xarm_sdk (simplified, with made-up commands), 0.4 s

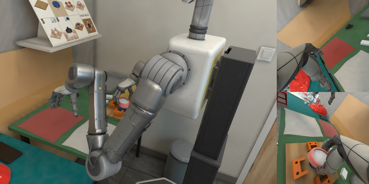R 436 -131 79, 0 0 -100, 58 81 0, 58, tips 13 13 133, 27 87 136, 8 88 135, -11 47 60. L 487 263 196, 0 0 -100, -100 0 0, 104, tips 9 10 133, 25 -112 135, 6 -113 135, -11 -113 131. Base. Camera -118 771 696, 40 -79 -46, -86 -50 10
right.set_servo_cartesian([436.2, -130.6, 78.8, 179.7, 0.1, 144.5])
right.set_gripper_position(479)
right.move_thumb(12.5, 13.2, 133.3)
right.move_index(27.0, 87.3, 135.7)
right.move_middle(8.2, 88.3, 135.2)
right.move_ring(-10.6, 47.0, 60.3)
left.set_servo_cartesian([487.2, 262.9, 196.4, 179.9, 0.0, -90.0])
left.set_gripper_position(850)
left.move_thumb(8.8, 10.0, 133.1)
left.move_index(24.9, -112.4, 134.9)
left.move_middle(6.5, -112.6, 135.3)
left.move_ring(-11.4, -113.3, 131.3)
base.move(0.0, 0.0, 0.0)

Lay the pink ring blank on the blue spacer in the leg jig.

right.set_servo_cartesian([437.3, -129.9, 76.0, 179.7, 0.1, 144.5])
right.set_gripper_position(516)
right.move_thumb(12.0, 11.1, 133.3)
right.move_index(26.8, 90.3, 135.7)
right.move_middle(7.4, 90.8, 135.3)
left.set_servo_cartesian([487.1, 262.8, 196.5, 179.9, 0.0, -90.0])
base.move(0.1, -0.1, 0.0)
